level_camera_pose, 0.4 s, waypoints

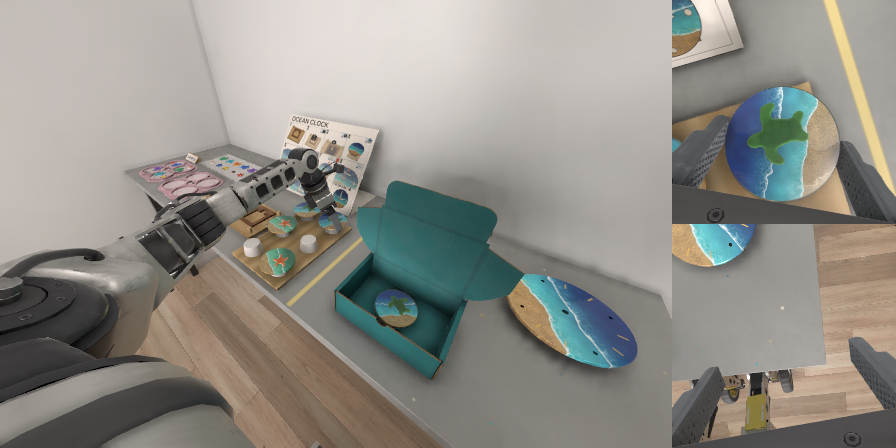R 417 183 0, 9 98 15, 83 0 -55, 104. L -10 399 574, 34 93 13, 36 0 -93, 88. Base. Camera 451, 0 59 81, 100 0 0
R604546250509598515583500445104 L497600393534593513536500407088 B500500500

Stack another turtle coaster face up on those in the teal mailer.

L494588383533593516542501409070
